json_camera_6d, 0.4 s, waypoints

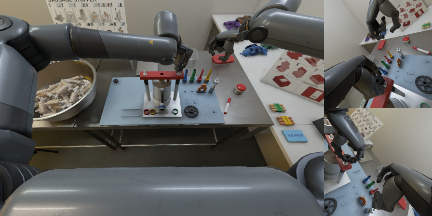R 245 -227 519, 0 52 85, -44 -77 47, 12, tips 17 26 108, 26 66 109, 6 44 74, -13 40 67. L 86 -193 546, 0 52 85, -59 69 -42, 28, tips 17 -24 123, 25 -68 125, 6 -68 124, -14 -43 56. Base. Head 0 58. Camera 655, 0 -52 -85
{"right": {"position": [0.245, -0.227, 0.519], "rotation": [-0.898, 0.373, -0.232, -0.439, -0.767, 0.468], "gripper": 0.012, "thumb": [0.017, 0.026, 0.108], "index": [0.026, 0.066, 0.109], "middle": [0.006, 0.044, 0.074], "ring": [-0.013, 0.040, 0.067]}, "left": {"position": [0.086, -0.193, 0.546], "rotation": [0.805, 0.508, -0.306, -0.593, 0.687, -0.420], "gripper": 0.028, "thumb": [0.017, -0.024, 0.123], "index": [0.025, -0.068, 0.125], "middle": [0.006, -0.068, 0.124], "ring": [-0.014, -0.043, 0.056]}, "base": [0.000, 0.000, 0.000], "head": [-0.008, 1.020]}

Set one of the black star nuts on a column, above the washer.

{"right": {"position": [0.245, -0.227, 0.519], "rotation": [-0.898, 0.373, -0.232, -0.439, -0.767, 0.468], "gripper": 0.012, "thumb": [0.017, 0.026, 0.108], "index": [0.026, 0.066, 0.109], "middle": [0.006, 0.044, 0.074], "ring": [-0.013, 0.040, 0.067]}, "left": {"position": [0.086, -0.189, 0.554], "rotation": [0.805, 0.507, -0.306, -0.593, 0.687, -0.420], "gripper": 0.013, "thumb": [0.018, -0.040, 0.119], "index": [0.024, -0.060, 0.123], "middle": [0.006, -0.060, 0.121], "ring": [-0.013, -0.042, 0.057]}, "base": [0.000, 0.000, 0.000], "head": [-0.008, 1.020]}
